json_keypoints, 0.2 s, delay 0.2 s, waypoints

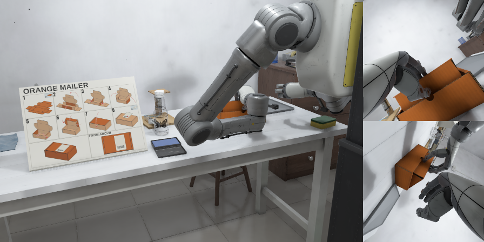R 492 -124 891, 93 -30 -20, 31 95 0, 23, tips 15 31 134, 25 70 136, 6 70 135, -11 71 132. L 548 58 852, 72 -16 -67, -65 15 -74, 29, tips 15 -28 134, 25 -73 135, 7 -74 135, -12 -72 132. Base. Camera -699 803 1263, 89 -32 -32, -35 -94 -3
{"right": {"points": [380.4, -87.9, 916.0, 485.4, -144.8, 891.5, 498.8, -103.7, 891.4], "thumb": [15.3, 30.7, 133.7], "index": [24.9, 70.2, 135.6], "middle": [6.4, 70.2, 134.9], "ring": [-11.3, 71.1, 131.5]}, "left": {"points": [461.5, 76.7, 932.6, 532.3, 61.2, 833.9, 564.4, 54.1, 870.2], "thumb": [14.9, -28.2, 134.2], "index": [24.8, -73.4, 135.4], "middle": [6.8, -73.5, 135.1], "ring": [-11.6, -71.9, 131.6]}, "base": [0.0, 0.0, 0.000]}

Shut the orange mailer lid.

{"right": {"points": [380.5, -87.5, 915.9, 484.8, -145.7, 891.0, 498.8, -103.6, 890.9], "thumb": [15.4, 30.4, 133.8], "middle": [6.9, 70.1, 135.3], "ring": [-11.4, 71.1, 131.5]}, "left": {"points": [475.7, 70.4, 946.9, 534.9, 58.3, 841.9, 560.5, 53.3, 862.2], "thumb": [14.9, -35.4, 133.0], "index": [24.4, -70.6, 134.3], "middle": [6.8, -71.0, 134.3], "ring": [-11.5, -71.4, 131.1]}, "base": [0.2, -0.2, 0.000]}
